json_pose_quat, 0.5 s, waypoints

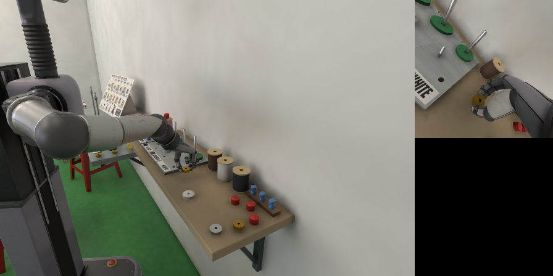R 472 -73 41, 0 0 -100, 90 43 0, 20, tips 13 22 104, 20 55 105, 5 55 105, -8 34 51. Base. Camera 491 -835 462, 7 92 -38, 100 -7 -1
{"arm": {"position": [0.472, -0.073, 0.041], "rotation": [0.001, 0.535, 0.845, -0.001], "gripper": 0.020, "thumb": [0.013, 0.022, 0.104], "index": [0.020, 0.055, 0.105], "middle": [0.005, 0.055, 0.105], "ring": [-0.008, 0.034, 0.051]}, "base": [0.000, 0.000, 0.000]}

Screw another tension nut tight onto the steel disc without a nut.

{"arm": {"position": [0.443, 0.004, 0.081], "rotation": [0.001, 0.356, 0.934, 0.000], "gripper": 0.005, "thumb": [0.014, 0.037, 0.100], "index": [0.019, 0.048, 0.103], "middle": [0.005, 0.049, 0.103], "ring": [-0.008, 0.034, 0.048]}}
